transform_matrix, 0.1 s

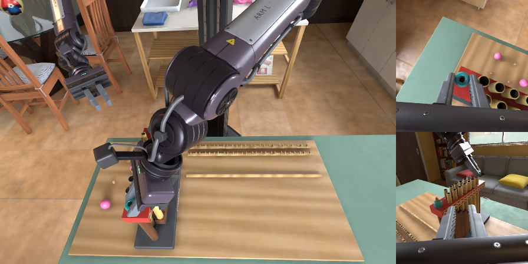R 528 -115 288, 50 85 -17, 86 -50 0, 20. L 734 111 262, 38 -42 -83, -77 -64 -2, 23. Base. Camera 831 310 662, -59 -28 -76, -37 93 -5
right matrix: 0.086 0.864 0.496 0.528 0.146 -0.503 0.852 -0.115 0.986 -0.001 -0.169 0.288; gripper: 0.020
left matrix: 0.523 -0.765 0.376 0.734 -0.640 -0.644 -0.419 0.111 0.563 -0.021 -0.826 0.262; gripper: 0.023
base: 0.000 0.000 0.000

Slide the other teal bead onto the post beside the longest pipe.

right matrix: 0.086 0.864 0.496 0.529 0.146 -0.504 0.851 -0.115 0.985 -0.001 -0.170 0.287
left matrix: 0.523 -0.765 0.376 0.735 -0.640 -0.643 -0.420 0.111 0.563 -0.021 -0.826 0.259; gripper: 0.017
